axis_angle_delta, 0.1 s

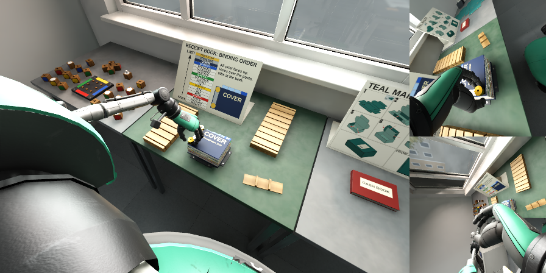R 423 -122 1338, -29 92 26, 70 38 -60, 19, tips 15 30 124, 24 64 125, 6 64 125, -10 40 66, -22 39 59. L 440 349 835, -1 2 -100, -38 92 2, 31, tips 15 -24 124, 24 -70 126, 6 -70 125, -10 -40 64, -21 -39 58. Base. Head 32 50. Camera 71 41 1443, 53 34 -78, 53 -85 -1

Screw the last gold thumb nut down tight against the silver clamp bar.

right position: 0.1 -0.1 0.0; gripper: 1.9; thumb: 0.0 0.0 0.0; index: 0.0 0.0 0.0; middle: 0.0 0.0 0.0; little: 0.0 0.0 0.0
left position: 0.0 0.1 0.1; rotation: -0.03 -0.04 1.00 22.0; gripper: 3.1; thumb: 0.0 0.0 0.0; index: 0.0 0.0 0.0; middle: 0.0 0.0 0.0; ring: 0.0 0.0 0.2; little: 0.1 0.0 0.2
base: 0.0 0.0 0.0
